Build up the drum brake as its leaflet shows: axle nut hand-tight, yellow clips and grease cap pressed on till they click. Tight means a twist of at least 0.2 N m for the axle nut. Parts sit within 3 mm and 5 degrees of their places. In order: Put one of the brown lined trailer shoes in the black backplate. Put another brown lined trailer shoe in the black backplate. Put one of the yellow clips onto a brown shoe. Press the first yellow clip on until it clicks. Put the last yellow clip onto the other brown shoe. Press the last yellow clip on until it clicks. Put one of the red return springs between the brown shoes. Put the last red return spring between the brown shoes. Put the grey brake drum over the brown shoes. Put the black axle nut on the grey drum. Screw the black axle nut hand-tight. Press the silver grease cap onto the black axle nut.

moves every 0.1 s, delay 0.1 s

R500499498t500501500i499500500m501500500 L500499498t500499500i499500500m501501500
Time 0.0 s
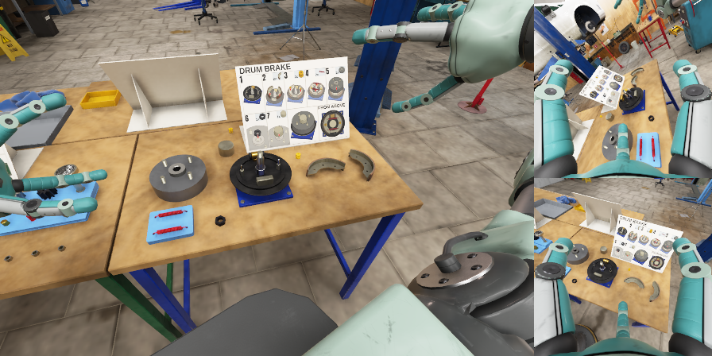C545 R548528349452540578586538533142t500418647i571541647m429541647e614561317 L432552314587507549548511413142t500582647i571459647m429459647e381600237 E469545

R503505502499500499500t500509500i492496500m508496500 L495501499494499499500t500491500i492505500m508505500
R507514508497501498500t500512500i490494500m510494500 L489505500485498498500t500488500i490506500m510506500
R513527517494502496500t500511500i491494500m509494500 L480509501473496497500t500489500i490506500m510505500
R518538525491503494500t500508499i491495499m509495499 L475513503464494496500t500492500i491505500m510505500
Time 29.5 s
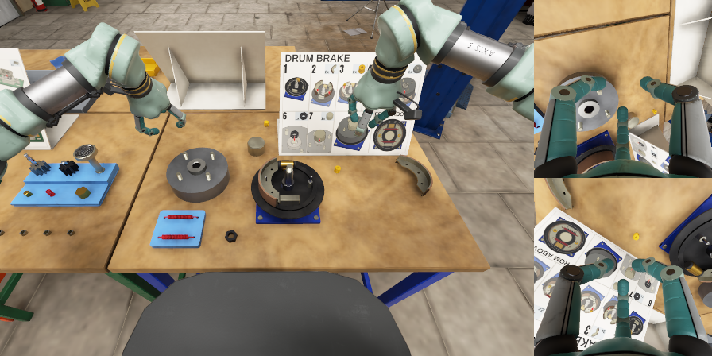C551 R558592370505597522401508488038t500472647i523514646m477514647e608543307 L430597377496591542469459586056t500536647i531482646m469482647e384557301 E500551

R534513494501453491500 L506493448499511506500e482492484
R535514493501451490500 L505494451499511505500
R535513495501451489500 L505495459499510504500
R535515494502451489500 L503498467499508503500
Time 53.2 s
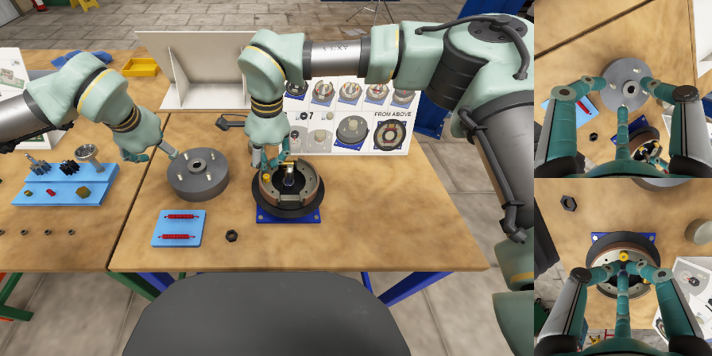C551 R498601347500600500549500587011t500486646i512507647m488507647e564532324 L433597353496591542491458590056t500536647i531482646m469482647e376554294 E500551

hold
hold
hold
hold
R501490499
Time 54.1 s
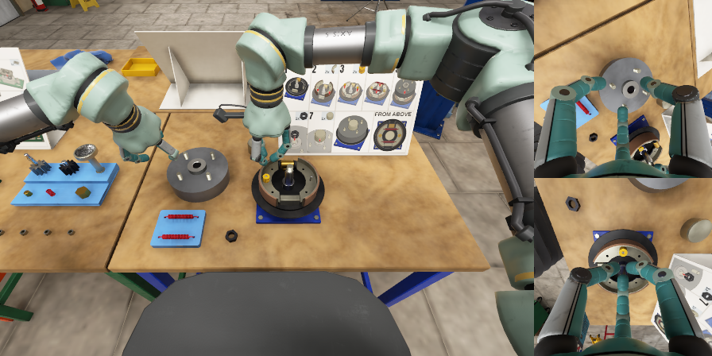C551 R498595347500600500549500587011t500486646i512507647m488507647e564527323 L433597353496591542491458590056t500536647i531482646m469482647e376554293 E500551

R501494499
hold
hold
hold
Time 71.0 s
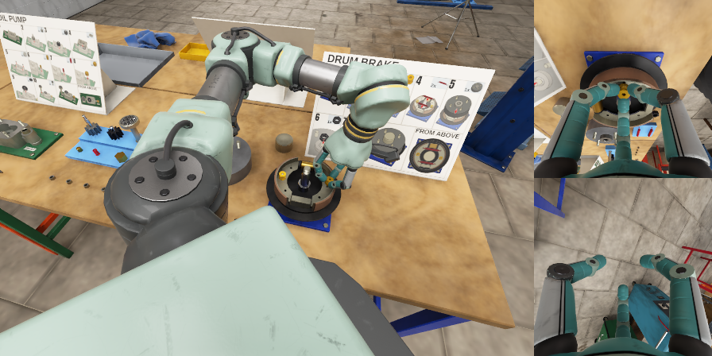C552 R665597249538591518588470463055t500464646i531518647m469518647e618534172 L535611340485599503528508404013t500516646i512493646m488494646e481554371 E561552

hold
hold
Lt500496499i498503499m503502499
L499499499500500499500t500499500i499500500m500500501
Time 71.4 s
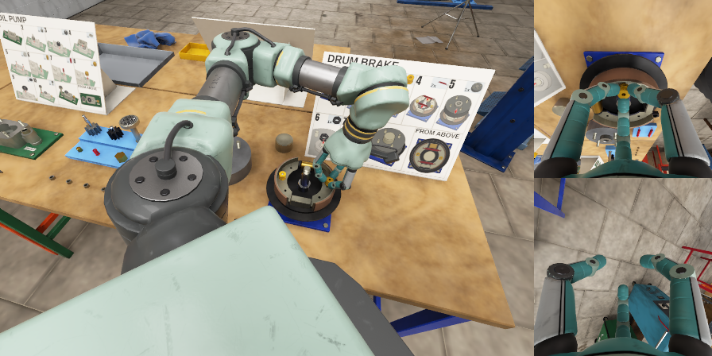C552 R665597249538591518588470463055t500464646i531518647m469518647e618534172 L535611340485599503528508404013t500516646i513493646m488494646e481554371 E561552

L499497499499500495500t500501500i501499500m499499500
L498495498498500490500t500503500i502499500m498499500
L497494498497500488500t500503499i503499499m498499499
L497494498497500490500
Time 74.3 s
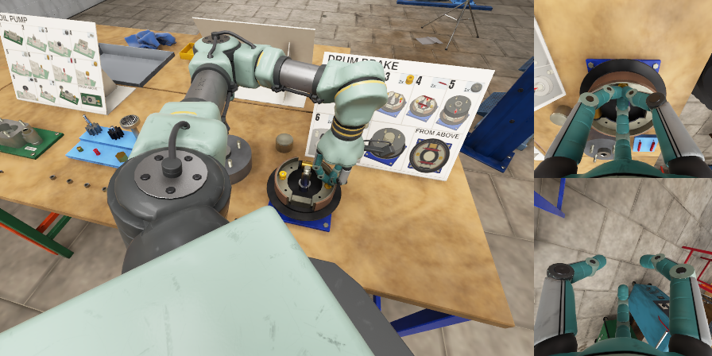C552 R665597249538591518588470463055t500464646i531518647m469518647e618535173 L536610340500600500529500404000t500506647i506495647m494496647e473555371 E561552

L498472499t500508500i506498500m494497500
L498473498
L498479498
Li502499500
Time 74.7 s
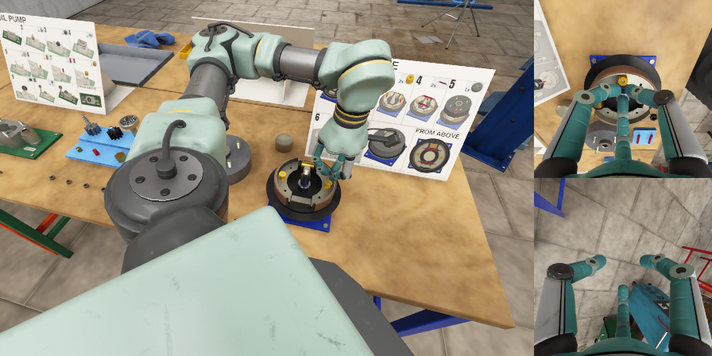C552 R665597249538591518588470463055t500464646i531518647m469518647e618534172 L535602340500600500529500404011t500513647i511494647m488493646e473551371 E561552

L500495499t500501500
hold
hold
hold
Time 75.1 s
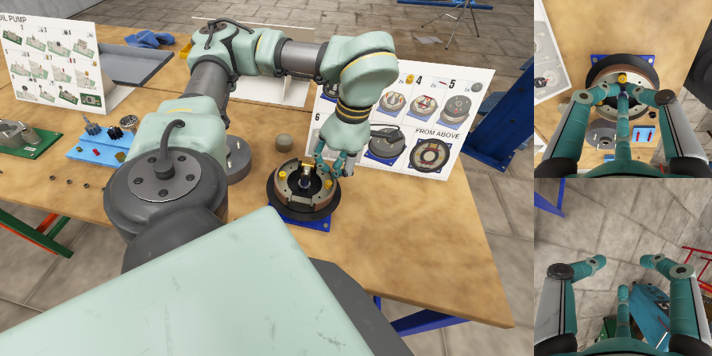C552 R665597249538591518588470463055t500464646i531518647m469518647e618534172 L535601340500600500529500404012t500514647i512493646m488493647e473551371 E561552

L499489499
L499481499
L499477499
L499481499
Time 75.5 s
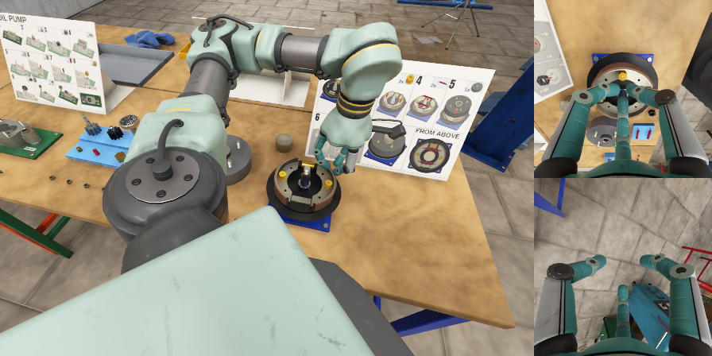C552 R665597249538591518588470463055t500464646i531518647m469518647e618534172 L535596340500600500529500404012t500514647i512493646m488493647e474549371 E561552

L499488499
hold
hold
hold
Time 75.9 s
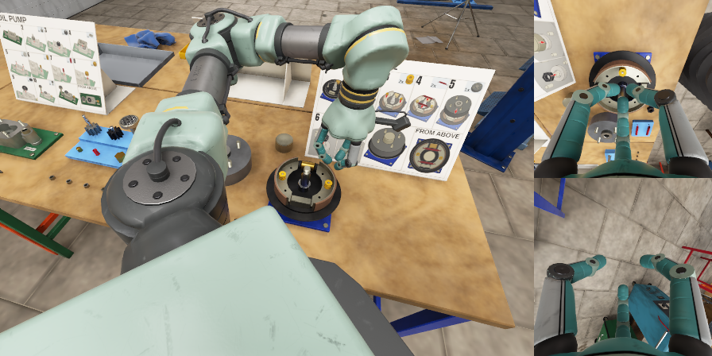C552 R665597249538591518588470463055t500464646i531518647m469518647e618534172 L535593340500600500529500404012t500514647i512493646m488493647e474547371 E561552

hold
B499502507
B496504518
B493508533
B491511546
B488514558
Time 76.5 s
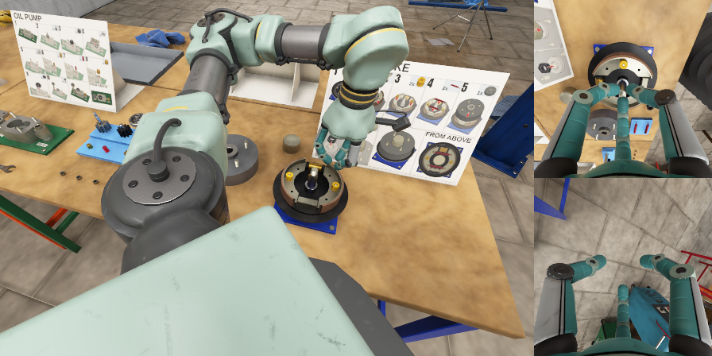C551 R664597249538591518588471463055t500464646i531518647m469518647e617534176 L535593340499600500529500404012t500514647i512493646m488493647e469547372 E561552

B486515566
B484517573
L499498499 B484518578
B483519581
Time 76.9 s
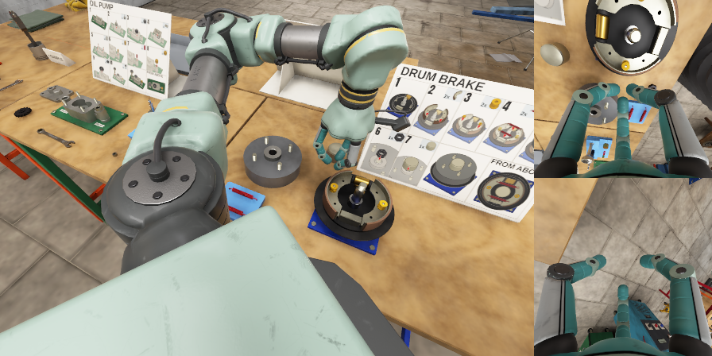C552 R665597249538591518588470463055t500464646i531518647m469518647e618534176 L535593339500600500529500404012t500514647i512493646m488493647e468547371 E561552

B483518580
B484518577
B485516571
B487515562
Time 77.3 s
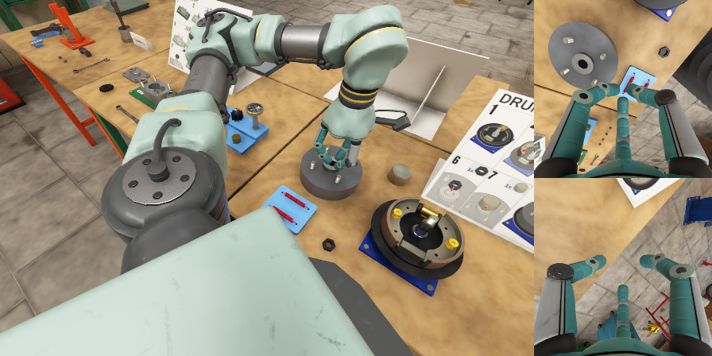C552 R665597249538591518588470463055t500464646i531518647m469518647e619534175 L535593340500600500529500404012t500514647i512493646m488493647e469547370 E561552

B489512551
B492509539
B495506526
B498503513
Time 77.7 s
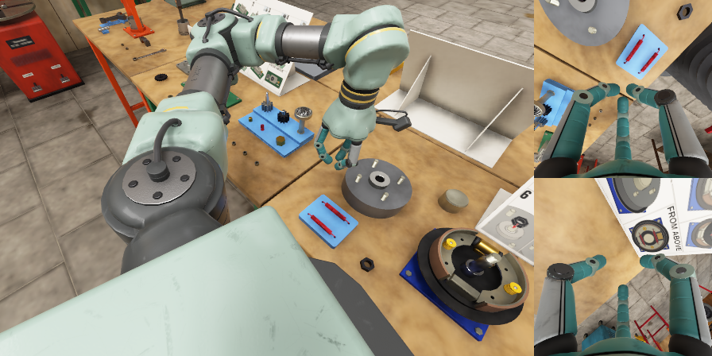C552 R665597249538591518588470463055t500464646i531518647m469518647e619534173 L536593339500600500529500404012t500514647i512493646m488493647e474547370 E561552

hold
hold
hold
hold
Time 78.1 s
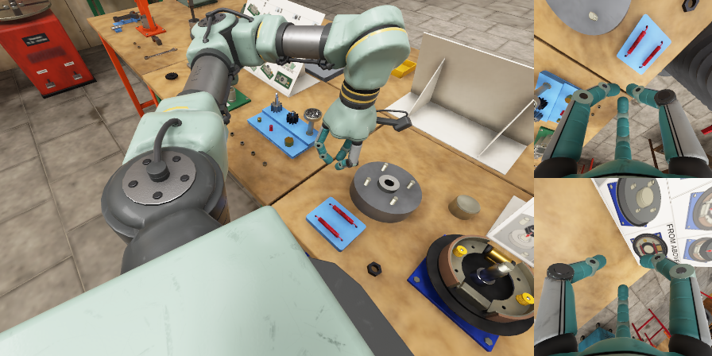C552 R665597249538591518588470463055t500464646i531518647m469518647e618534172 L535593340500600500529500404012t500514647i512493646m488493647e474547371 E561552

hold
hold
hold
hold
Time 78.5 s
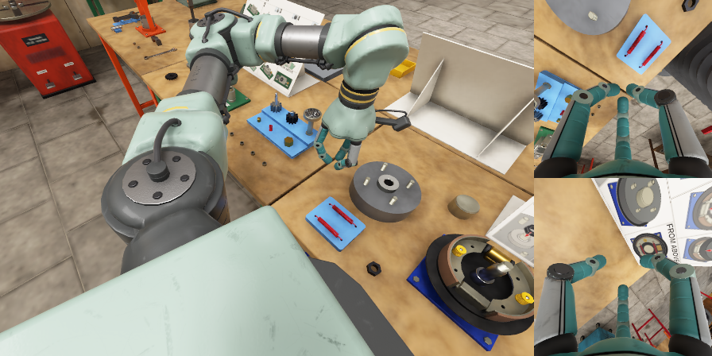C552 R665597249538591518588470463055t500464646i531518647m469518647e619534172 L535593340500600500529500404012t500514647i512493646m488493647e474547371 E561552

E499501
E484501
E456502
E421504
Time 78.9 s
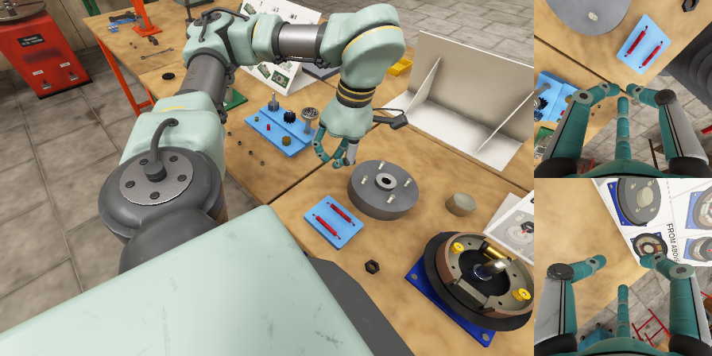C552 R664597258537591520590470467055t500464646i531518647m469518647e621534179 L529593342500600500534500406012t500514647i512493646m488493647e466547370 E558552

E389505
E370506
E368506
E384505
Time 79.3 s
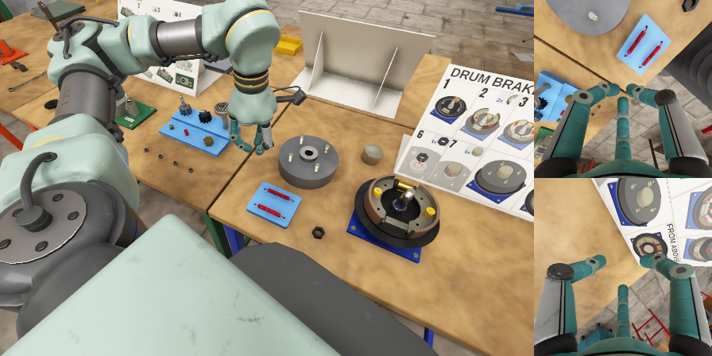C553 R632596332524591535595470513055t500464646i531518647m469518647e631534242 L475593344500600500573500432012t500514647i512493646m488493647e406547339 E530553

E415504
hold
hold
hold
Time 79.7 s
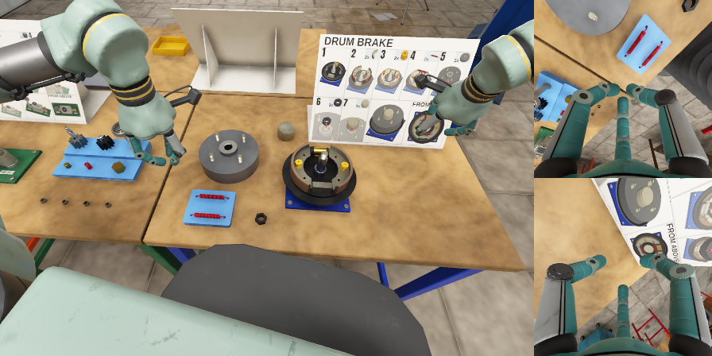C554 R598596366513591540587470539055t500464646i531518647m469518647e623534280 L444592332500600500590500456012t500514647i512493646m488493647e379546309 E513554

hold
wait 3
R503497490500499499500 L504506499500508500500t500507500i507496500m494496500
R507496480499498498500 L509514500500518500500t500509500i508495500m492496500
R513495467499496496500 L515526500500531500500
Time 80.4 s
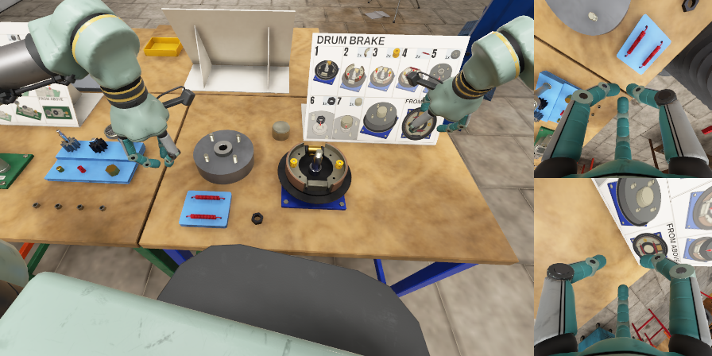C554 R597596365513591540586470540055t500464646i531518647m469518647e624533279 L443594332500600500588500452019t500518647i515492646m485491647e379547308 E513554

R516494459498495495500 L519533500500539500500
R517494455498494495500 L521538500500545500500
R516494458498494495500 L522539501501547499500
R514496464498495496500 L521538502501545499500
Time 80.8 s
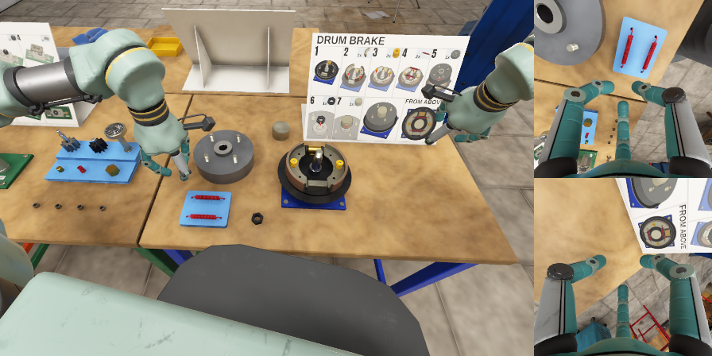C554 R603594352515590540582466546055t500464646i531518647m469518647e631531267 L450606333499600499556500417030t500523647i520488647m480489647e384552313 E513554

R510499471498496497500 L519535501500541499500
R506503482498498498500 L516530501500536500500
R503508490 L512525500500529500500
L507520500501519500500
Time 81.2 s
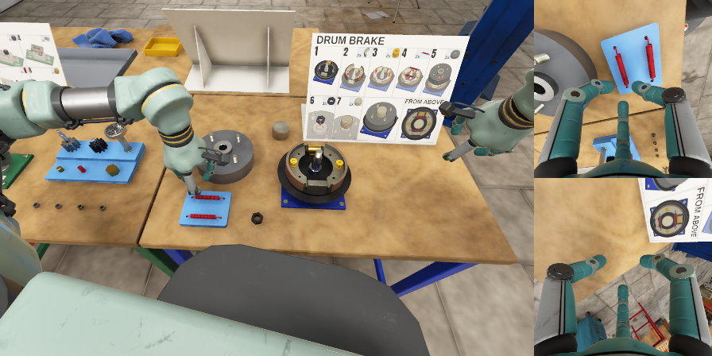C554 R606594343517591539578464551055t500464646i531518647m469518647e634531261 L456618334500600499509499400030t500523647i520488647m480489647e389556318 E513554

L503515500501510499500
R499499499 L500509499
L499503498500501500500
hold
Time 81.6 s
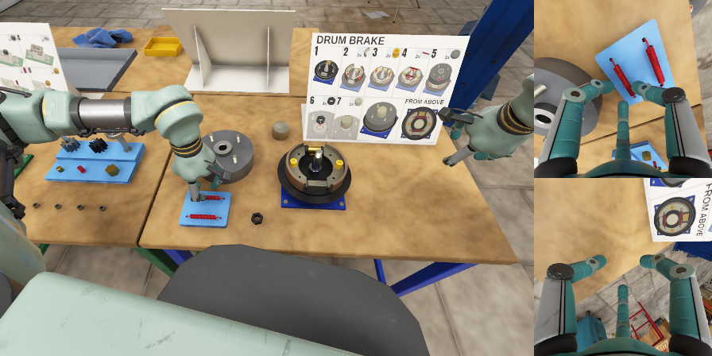C554 R607596342517591538578464551055t500464646i531518647m469518647e634532261 L458624334500600500496500400030t500523647i520488647m480489647e389558317 E513554

hold
hold
hold
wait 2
R499499499
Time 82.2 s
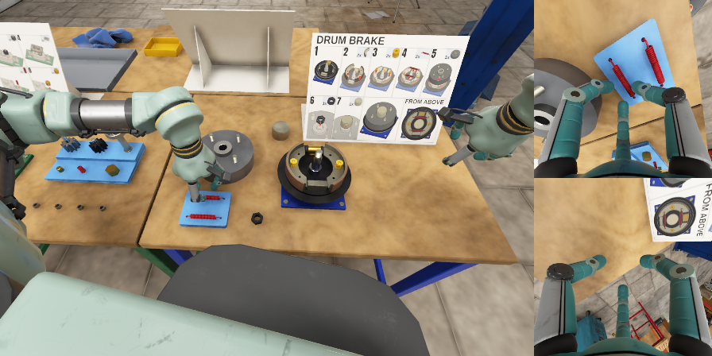C554 R606596343517591538578464551055t500464646i531518647m469518647e634532261 L458624334500600500496500400030t500523647i520488647m480489647e390558318 E513554

hold
hold
R499498499
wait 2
L500507501
L500515502
L501519502
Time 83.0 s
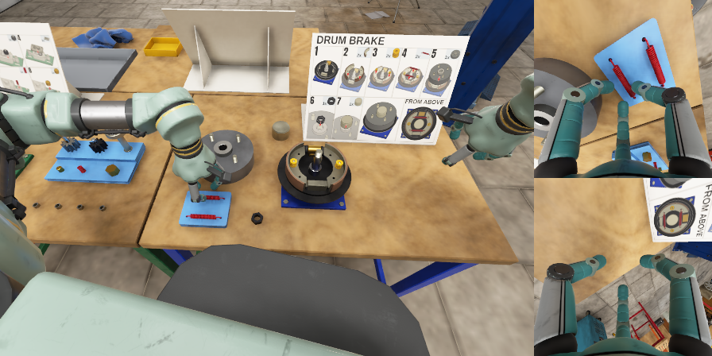C554 R606596343517591538578464551055t500464646i531518647m469518647e634532261 L458626334500600500496500400030t500523647i520488647m480489647e390559318 E513554

L500516501
hold
L499503499
hold
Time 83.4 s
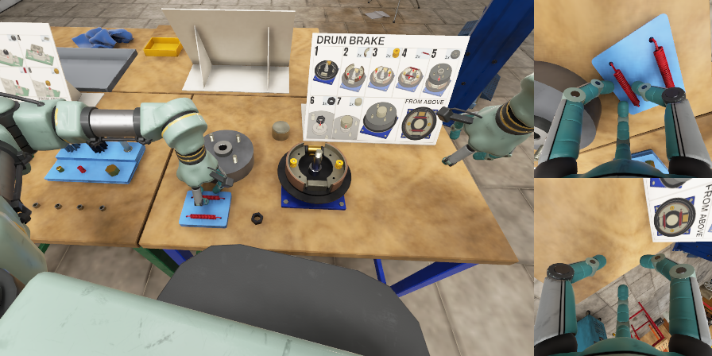C554 R606596343517591538578464551055t500464646i531518647m469518647e634532261 L458630335500600500496500400030t500523647i520488646m480489646e390561318 E513554

hold
hold
Lt500495500i496502500m504502500
hold
Lt500495500i496502500m504502500
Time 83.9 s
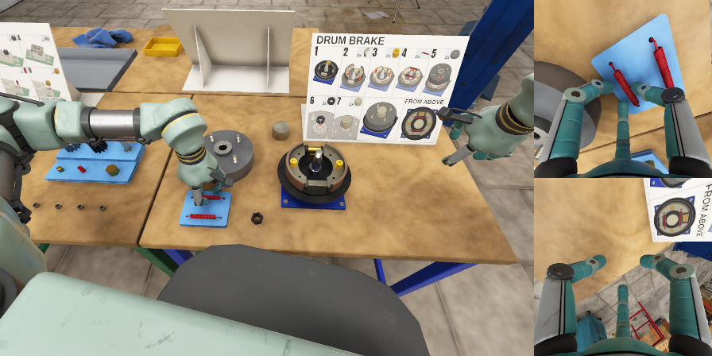C554 R606596343517591538578464551055t500464646i531518647m469518647e634532261 L458630335500600500496500400024t500519647i518489646m482490647e390561318 E513554

Lt500495500i496503500m504502500
Lt500495500i496503500m504502500
Lt500495500i496503500m504502500
Lt500501500i496503500m504503500
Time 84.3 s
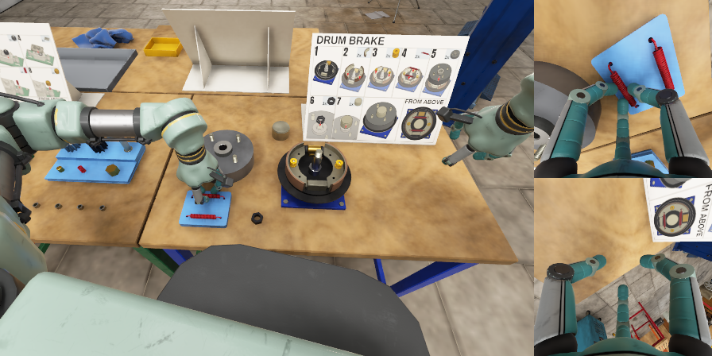C554 R606596343517591538578464551055t500464646i531518647m469518647e634532262 L458630335500600500496500400017t500516647i514491647m486491647e390561318 E513554

Li495503500m505503500
Lt500501499i495504499m505504499
Li495503499m505504499
Li495503500m505504500
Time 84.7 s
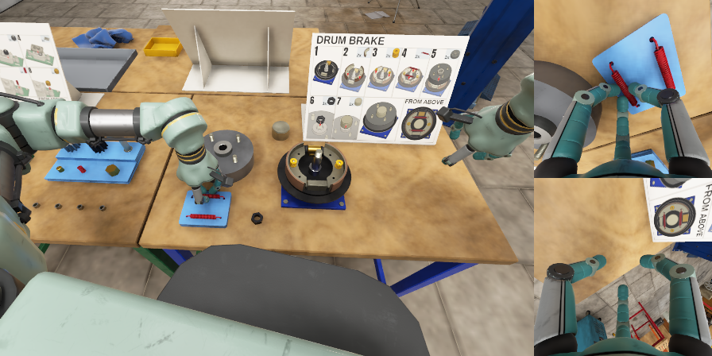C554 R606596343517591538578464551055t500464646i531518647m469518647e634532261 L458630335500600500496500400012t500518647i510494647m490494647e390561318 E513554

Li495503500
Lt500499500i495504500m505503500
Lt500496499i497503498m504503498
Lt500493497i493505495m508505495
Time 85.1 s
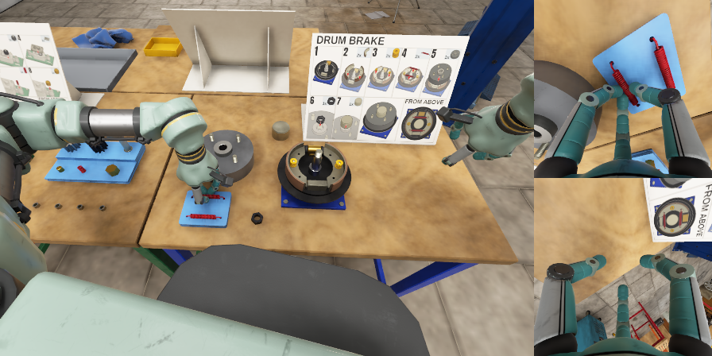C554 R606596343517591538578464551055t500464646i531518647m469518647e634532261 L458630335500600500496500400008t500519647i507495648m493495648e390561318 E513554

hold
Lt500491497i492505495m508505495
Lt500492497
hold
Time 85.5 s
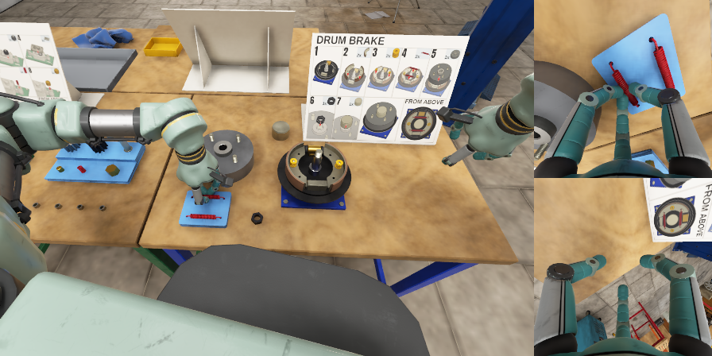C554 R606596343517591538578464551055t500464646i531518647m469518647e634532261 L458630335500600500496500400006t500518647i506495647m494495647e390561318 E513554

hold
L500495499
L500488499
L500481498t500492497
L502476497t500491497i491506495m509506495
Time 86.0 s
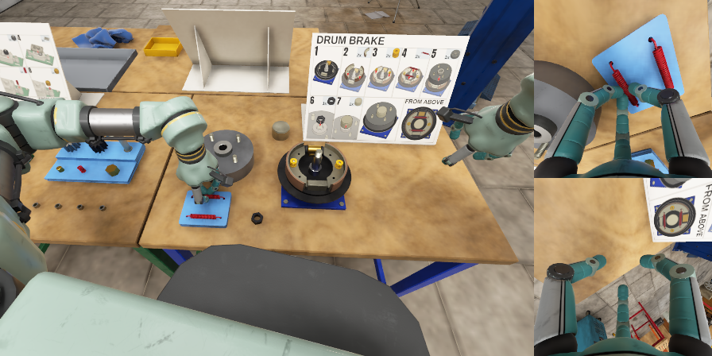C554 R606596343517591538578464551055t500464646i531518647m469518647e634532261 L458628335500600500496500400006t500518647i506495647m494495647e390559318 E513554

L513470493498501499500t500490496i490507494m510507494
L526466488496500500500i489507493m511507493
L539465482495500500500t500489495i488508492m512508492
L548467479494500501500t500489495i487508491m513508491
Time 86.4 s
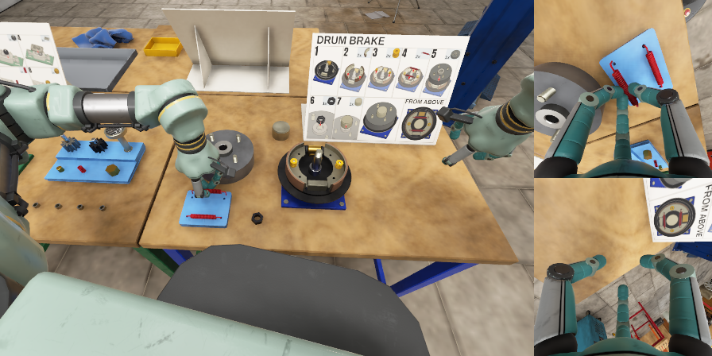C554 R606596343517591538578464551055t500464646i531518647m469518647e634532261 L464618332500600497496497400000t500512645i506499646m494499646e396555323 E513554

L555472481494500500500i486506492m514506492e553496529
L559477485494500500500t500501502i498499501m502499501e561498528
L561484492494500500500t500499502e562502524
L563490497494500500500
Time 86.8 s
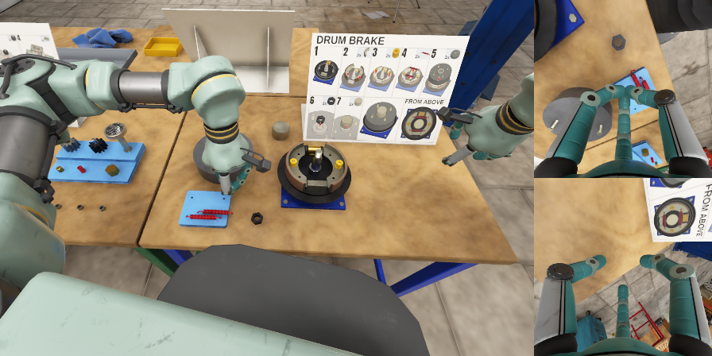C554 R606596343517591538578464551055t500464646i531518647m469518647e634531261 L483608326500600490496490401001t500512646i507499647m494499647e416553333 E513554

L564495502494500500500t500495500
L563498504494500500500t500495500
L545498504t500494500
L523498502t500497498i494503497m506503497
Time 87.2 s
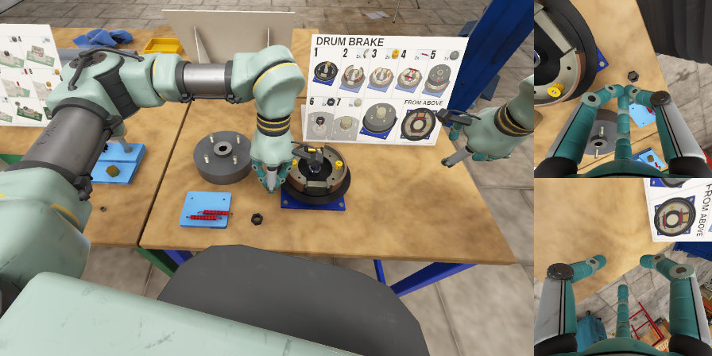C554 R606597342517591538578464551055t500464646i531518647m469518647e634532261 L506607327499598482496482402000t500509648i507497648m494497648e438554338 E513554

L504499500500500499500t500495497i492504496m508504496
Lm507504496
Lm507504496
hold
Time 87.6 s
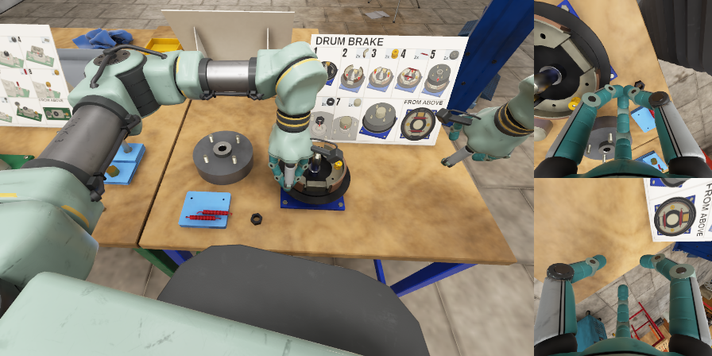C554 R606597342517591538578464551055t500464646i531518647m469518647e634532261 L509607327499598482496482402000t500508647i506497648m494497648e439554338 E513554

hold
L490502498501500500500i493504496
L478506497503500500500
L461512496505500500500i494504496m506504496
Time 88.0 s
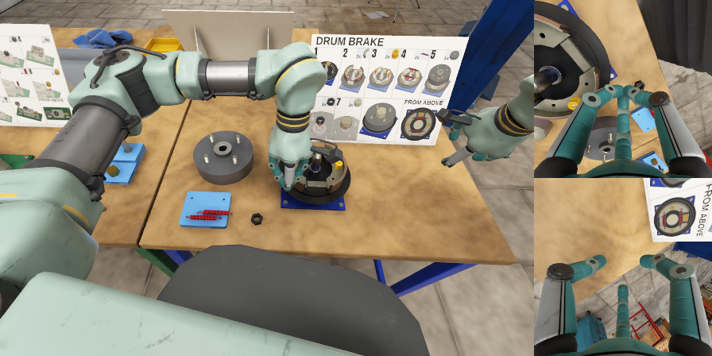C554 R606597342517591538578464551055t500464646i531518647m469518647e634532261 L507608327499598482496482402000t500508647i506497648m494497648e436554337 E513554

L451516496506500499500
L444518495507500499500
L444519494507500500500
L447518494507500500500e450508482
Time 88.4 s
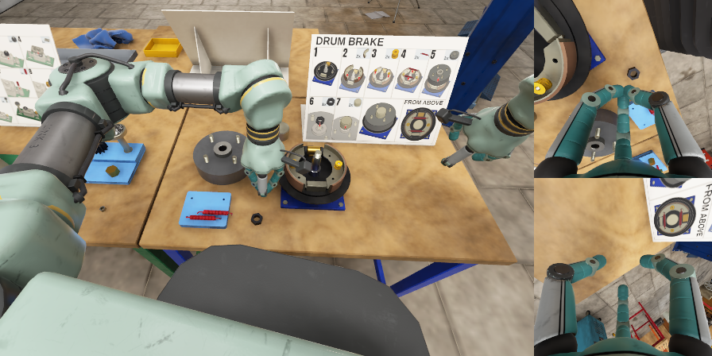C554 R606597342517591538578464551055t500464646i531518647m469518647e634532261 L491614326500599490496490401000t500508647i506497648m494497648e418557333 E513554

L452516495507500500500e455507481
L459514496506500500500e460508481
L467512496505500500500
L478511498
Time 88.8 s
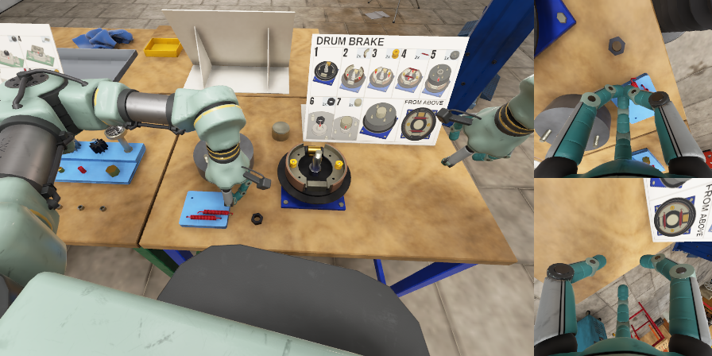C554 R606597343517591538578464551055t500464646i531518647m469518647e634532261 L475620325500600498496498400000t500508647i506497648m494497648e403559327 E513554

L488512498
Lm505503497
L499504499i495503497
Lt500496498
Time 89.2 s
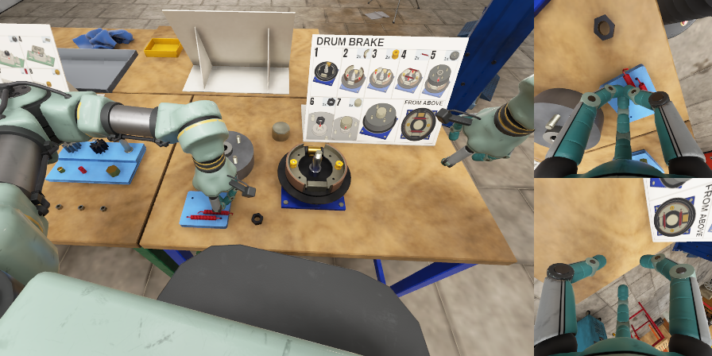C554 R606597343517591538578464551055t500464646i531518647m469518647e634532261 L471624325500600500496500400000t500508647i506497648m494497648e400561325 E513554

Li495503496m505504496
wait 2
R499498499
Lt500504500i502499500m498499500
hold
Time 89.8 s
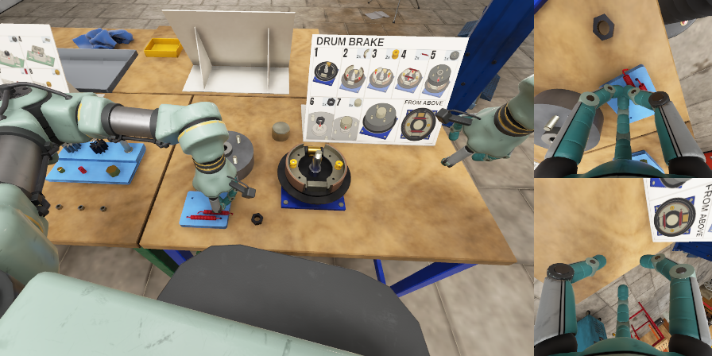C554 R606597343517591538578464551055t500464646i531518647m469518647e634532261 L470624325500600500496500400000t500508647i507497647m494497647e400561325 E513554

Lt500504500i501499500
Lt500504500
Lt500504500
Lt500504500m501500500
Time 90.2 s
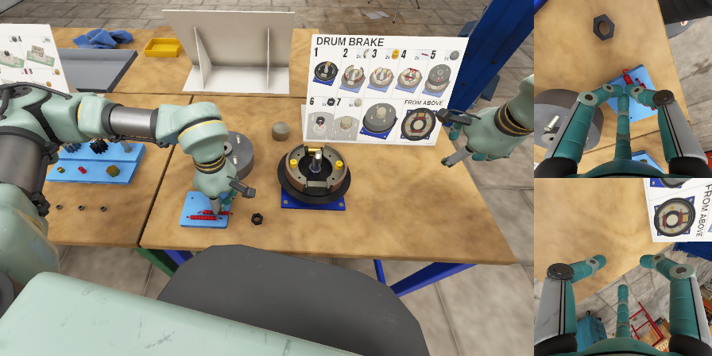C554 R606597343517591538578464551055t500464646i531518647m469518647e634532261 L470624325500600500496500400005t500514647i508496647m492496647e400561325 E513554

Lt500504500i499500500
Lt500504499
Lt500504499
Lt500505500
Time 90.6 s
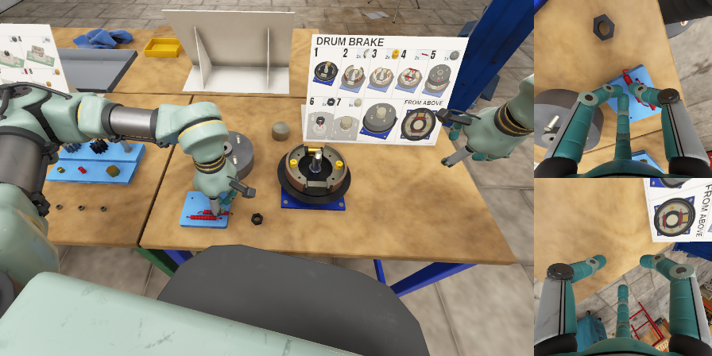C554 R606597343517591538578464551055t500464646i531518647m469518647e634532261 L470624325500600500496500400008t500519646i508496647m492496647e400561325 E513554

Lt500506501
Lt500506501
Lt500504500
hold
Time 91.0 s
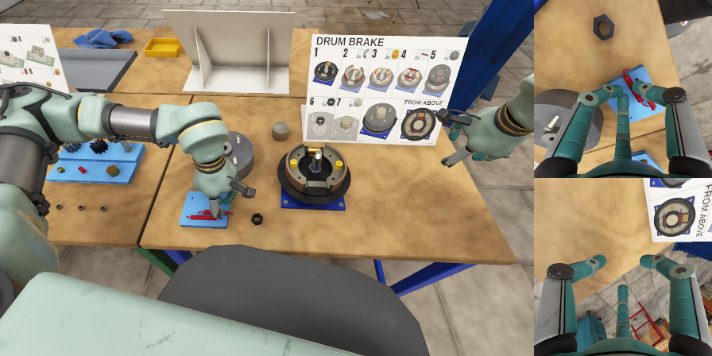C554 R606597343517591538578464551055t500464646i531518647m469518647e634532261 L470624325500600500496500400013t500526647i508496647m492496647e400561325 E513554

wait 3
L499499499
hold
hold
L500504498501500500500
L501509498
L501512498
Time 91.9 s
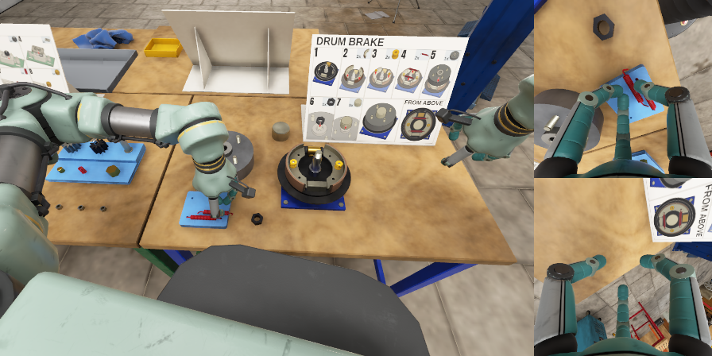C554 R606597343517591538578464551055t500464646i531518647m469518647e634532261 L470625325500600500496500400013t500527646i508496647m492496647e400562325 E513554

L500511499
L499510499
L499509499
hold
